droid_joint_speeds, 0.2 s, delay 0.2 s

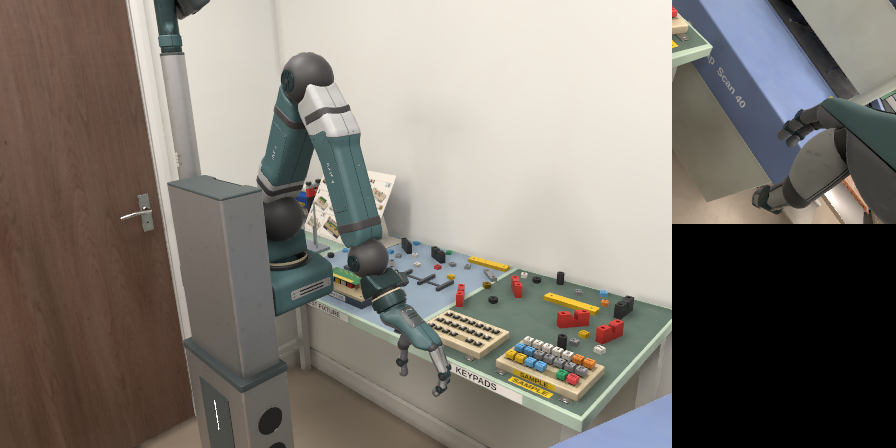R joints 93 21 140 -19 -4, 51 -425 968, -4 -2 -100, 0 -100 2, 66, tips 15 6 125, 24 87 125, 7 87 125. Torso joints 711. Base. Camera -568 -945 1518, 62 73 -30, 75 -66 -6

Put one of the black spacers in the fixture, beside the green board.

[-0.31, 0.00, 0.05, -0.06, 0.11, 0.56, 0.000, 0.045, 0.000, 0.000, -0.040, 0.000, 0.000, -0.040, 0.000, 0.000, 0.000, 0.000, 0.00]
